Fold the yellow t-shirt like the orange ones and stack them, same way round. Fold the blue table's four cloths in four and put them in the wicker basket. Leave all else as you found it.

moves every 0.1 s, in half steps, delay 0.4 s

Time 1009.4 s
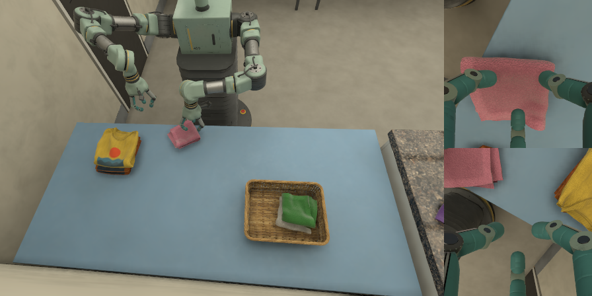C560 R393706431500600492400500508036t500474646i523513646m477513646e348638488 L444741421488599493583507445054t500535646i530482646m470482647e520680438

L504504505500504500500
L505514509500508500500
L506524511500512500500
L506532511500514500500
L505536507500512500500
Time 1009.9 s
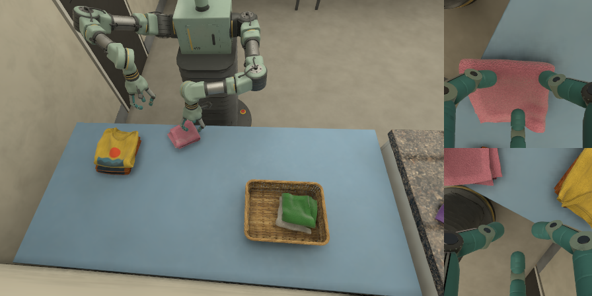C560 R393706432499600492400500509036t500474646i523513646m477513646e347637490 L444742421488599494583507445054t500535646i530482646m470482647e521680438

L502538506500510500500
L501534504
L501530504
L501518502
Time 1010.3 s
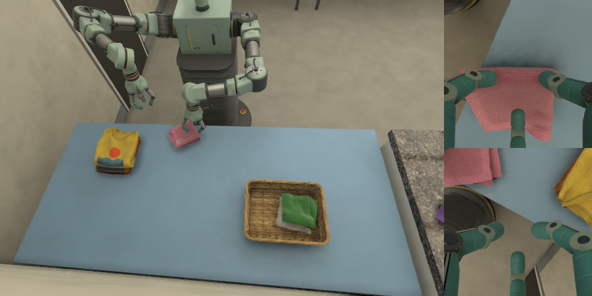C560 R393706432499600492400500509036t500474646i523513646m477513646e347637490 L445746422487599494580507440054t500535646i530482646m470482647e521682438

hold
hold
hold
hold
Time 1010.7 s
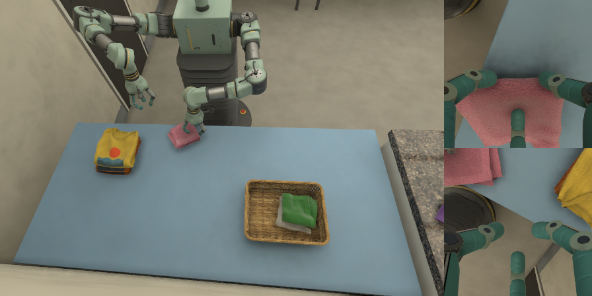C560 R393706432499600492400500509036t500474646i523513646m477513646e347637489 L445752422487599495578507437054t500535646i530482646m470483647e521686438

L503502503
L503504503
L503508501
L503508501
L503508501
L501508502
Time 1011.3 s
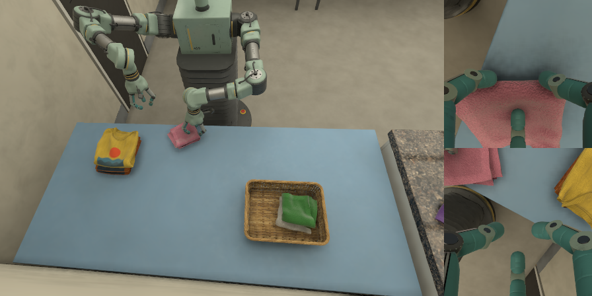C560 R393706432499600492400500509036t500474646i523513646m477513646e347637489 L445752422487599495578507438054t500535646i530482646m470483646e521687438

Lm499500501
L503504503
L503502503
hold
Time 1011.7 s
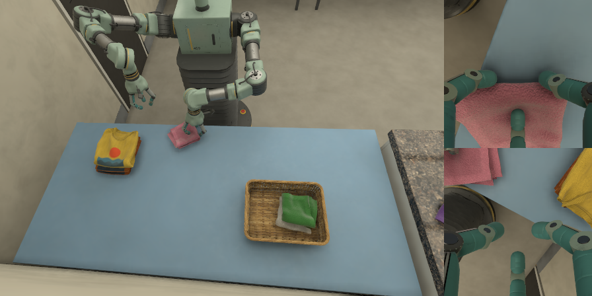C560 R393706432499600492400500509036t500474646i523513646m477513646e347637489 L445753422487599495578507437054t500535646i530482646m470482646e521688438

hold
Lt500497500i497502500m502501501
Lt500496500i496502500m503502500
Li496502500
Lt500496500i496502500m504502500
L503504503t500496500i496502500
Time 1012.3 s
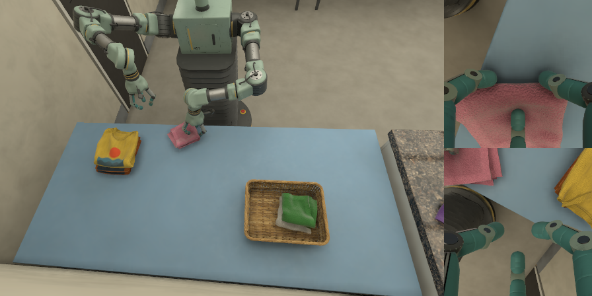C560 R393706432499600492400500509036t500474646i523513646m477513646e347637489 L445754422486599495578507437054t500535646i530482646m470483646e522688438

Lt500496500i496502500
L503504503t500496500i496502500m499500500
Lt500496500i496502500
Lt500496500i496503500
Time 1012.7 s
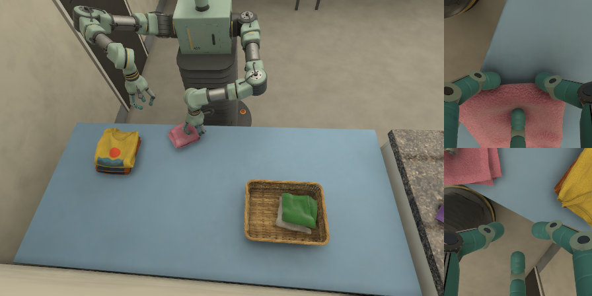C560 R393706432499600492400500509036t500474646i523513646m477513646e347637489 L445753422486599494578507437046t500530646i526485646m471483646e522688438

Lt500496500i496503500m499499501
Lt500496500i496503500
Lt500496500i496502500
Lt500496500i496502500
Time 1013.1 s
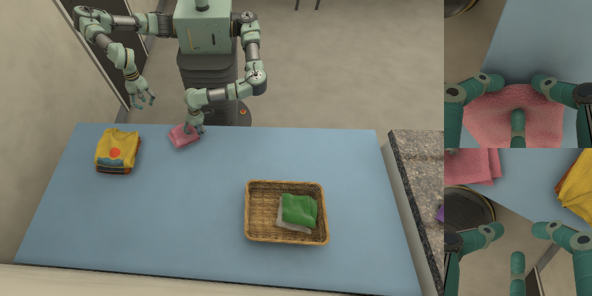C560 R393706432499600492400500509036t500474646i523513646m477513646e347637489 L445754422486599494578507437041t500526646i522487646m470483646e522688438

Lt500496500i496502500
Lt500496500i495503500
Lt500496500i495503500
Lt500496500i495503500
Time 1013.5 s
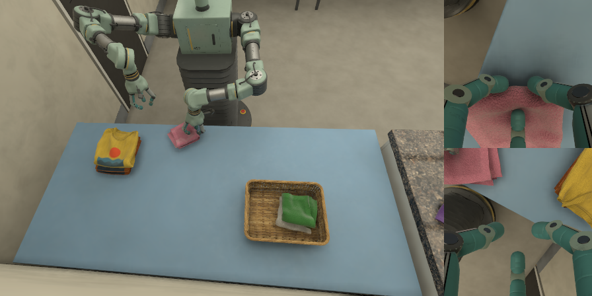C560 R393706432499600492400500509036t500474646i523513646m477513646e347637489 L445754422486599495578507437034t500520646i518490647m470483646e522688438

Lt500495500i495503500
Lt500495500i495503500
Lt500495500i495503500
Lt500495500i494503499
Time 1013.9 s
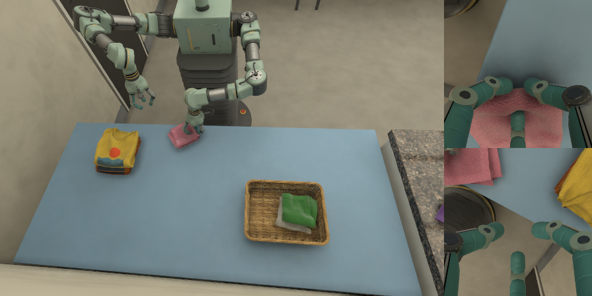C560 R393706432499600492400500509036t500474646i523513646m477513646e347637489 L445754422487599495578507437028t500516646i513493647m470483646e522688438

Lt500495500i494503499
Lt500495500i494503499
Lt500494500i495503500
Lt500494499
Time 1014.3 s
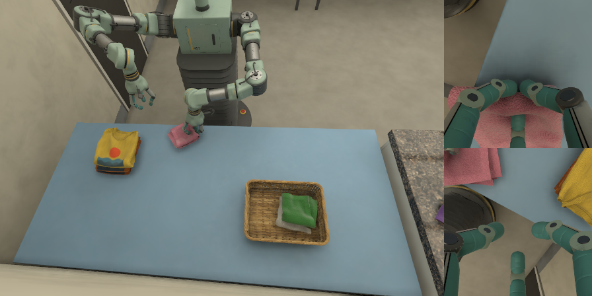C560 R393706432499600492400500509036t500474646i523513646m477513646e347637489 L445754422487599495578507437020t500511647i508496647m470483646e522688438

hold
Lt500485491i481512486m516509495
Lt500474482i468520471m531518486
Lt500467474i462525456m540523475
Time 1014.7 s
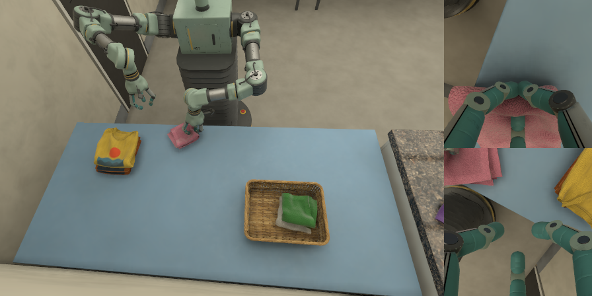C560 R393706432499600492400500509036t500474646i523513646m477513646e347637489 L445754422487599495578507438016t500507648i504496649m470482646e522688438

L503504501i464527458m533519478
Lt500471477
hold
hold
hold
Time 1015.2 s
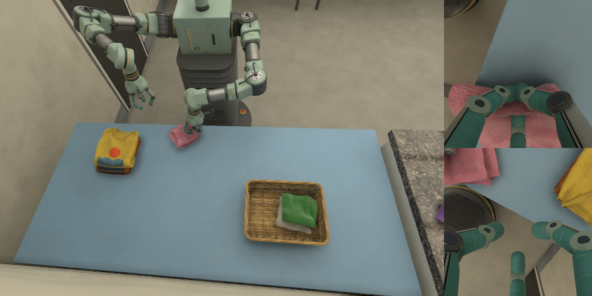C560 R393706432499600492400500509036t500474646i523513646m477513646e347637489 L444754422487599495578507437007t500502645i500493647m478488644e521688438

hold
hold
hold
hold
hold
L505504502
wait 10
L504502500
hold
hold
hold
hold
hold
L498490501499500503500
L496484500500498504500
L492472496498498507500
L488464496498498507500
L485454495495498510500
L481448494495500510500
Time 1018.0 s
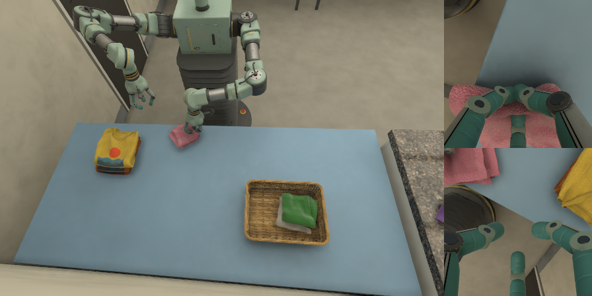C560 R393706432499600492400500509036t500474646i523513646m477513646e347637489 L444753422487599495578507437006t500501645i500493647m479488644e521688438

L480444493495500510500
L478440491495500510500
L474436488495498510500
L472434489497498510500
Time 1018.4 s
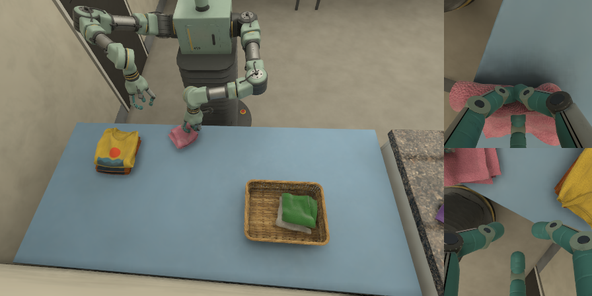C560 R393706432499600492400500509036t500474646i523513646m477513646e347637489 L443749421483598494578510438006t500501645i500493647m479488644e522686438

L469430486496500508500
L471426485496500508500
L477424483496502508500
L484420480496504508500
